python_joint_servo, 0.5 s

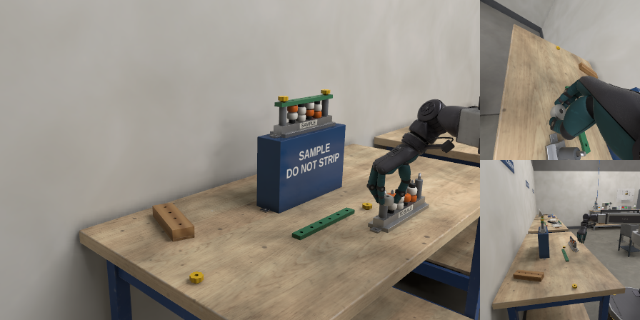R joints 13 90 49 37 -82 -78, 602 -9 120, 0 1 -100, 45 89 1, 25, tips 15 28 122, 21 67 123, 4 68 123, -13 62 120, -28 63 108. Torso joints 670. Base. Camera -78 921 526, 79 -55 -27, -58 -82 0
arm.servo_j([0.223, 1.571, 0.049, 0.638, -1.424, -1.370])
arm.gripper.move(0.025)
arm.move_thumb(0.015, 0.028, 0.122)
arm.move_index(0.021, 0.067, 0.123)
arm.move_middle(0.004, 0.068, 0.123)
arm.move_ring(-0.013, 0.062, 0.120)
arm.move_little(-0.028, 0.063, 0.108)
torso.move(0.670)
base.move(0.000, 0.000, 0.000)

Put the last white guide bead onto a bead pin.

arm.servo_j([0.371, 1.624, 0.092, 0.599, -1.373, -1.213])
arm.gripper.move(0.010)
arm.move_thumb(0.016, 0.034, 0.120)
arm.move_index(0.021, 0.063, 0.122)
arm.move_middle(0.004, 0.064, 0.122)
arm.move_little(-0.028, 0.064, 0.108)
